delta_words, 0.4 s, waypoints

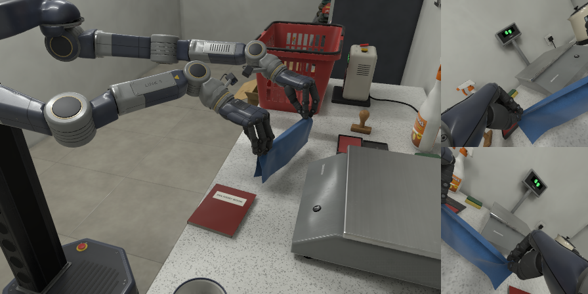R 104 442 723, 34 91 -22, 76 -41 -50, 0, tips 14 37 125, 22 48 125, 4 51 126, -13 47 121, -28 48 109. L 242 434 891, 33 88 -35, -69 48 54, 0, tips 15 -40 125, 25 -47 125, 3 -50 126, -13 -47 122, -28 -49 110. Camera 550, 0 52 85, 100 1 0

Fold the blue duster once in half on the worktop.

R left 10 down 29 away 10 tipnear 2 cw 1 tipright 3t504523491i498487495m500493497r500500500l500500500 L left 14 down 29 away 13 tipnear 2 cw 1 tipright 2t503477491i495510495m501506497r500500500l500500500
